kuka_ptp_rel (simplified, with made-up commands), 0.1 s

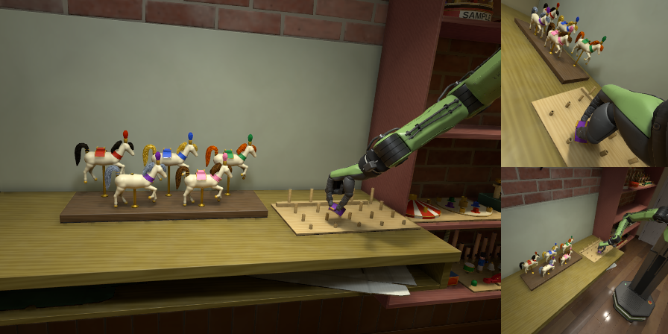R joints -37 59 109 -63 101, 313 -502 76, 8 -9 -99, 51 -85 12, 4, tips 15 34 124, 16 61 125, 7 45 62, -10 43 55. Torso joints 811. Base. Camera 750 386 412, -20 -95 -25, -98 19 7

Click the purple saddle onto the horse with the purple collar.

PTP_REL {A1 0.07, A2 -0.24, A3 -0.57, A4 3.90, A5 1.93}
GRIP(0.1)
